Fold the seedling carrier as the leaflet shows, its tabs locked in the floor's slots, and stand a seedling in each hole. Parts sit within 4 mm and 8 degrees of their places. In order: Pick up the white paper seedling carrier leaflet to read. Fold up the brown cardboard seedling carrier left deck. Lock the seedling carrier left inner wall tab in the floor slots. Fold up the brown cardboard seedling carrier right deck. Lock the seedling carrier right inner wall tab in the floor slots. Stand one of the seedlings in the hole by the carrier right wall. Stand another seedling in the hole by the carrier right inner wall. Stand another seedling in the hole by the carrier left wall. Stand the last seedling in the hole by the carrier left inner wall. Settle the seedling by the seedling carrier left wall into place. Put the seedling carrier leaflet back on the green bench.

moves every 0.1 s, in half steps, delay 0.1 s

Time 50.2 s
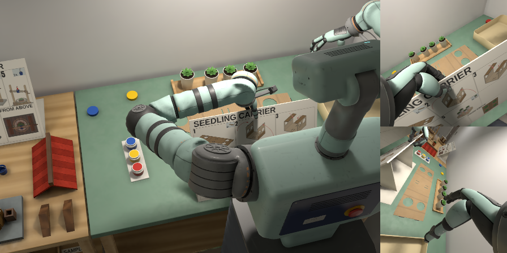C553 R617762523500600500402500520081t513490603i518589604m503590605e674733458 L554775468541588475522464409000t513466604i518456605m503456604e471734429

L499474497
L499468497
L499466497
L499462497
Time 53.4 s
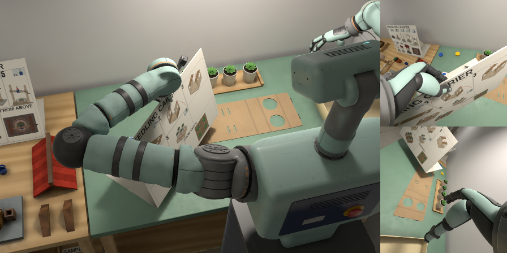C553 R617762523500600500402500520081t513490603i518589604m503590605e674733458 L481748460544588520587464466000t513466604i518457605m504455604e440696382

L406498484499456502500
L406496486499456502500
L406496484500456500500
L408498485500456500500
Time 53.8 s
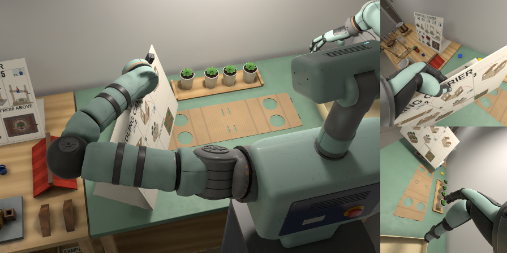C553 R617762523500600500402500520081t513490603i518589604m503590605e674733458 L460748458535588533593464497000t513466604i518457605m504455604e441691373

L408498485499456502500
L412498486499462502500
L420500487499472502500
L430504488499482502500
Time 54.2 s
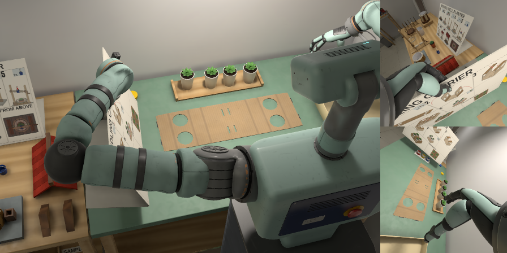C553 R617762523500600500402500520081t513490603i518589604m503590605e674733458 L442749456525588541591464521000t513466604i518457605m504455604e441690371

L442506490500488500500
L458510493t506475487i498517491m500507497
L475514494501498503500
L485516495
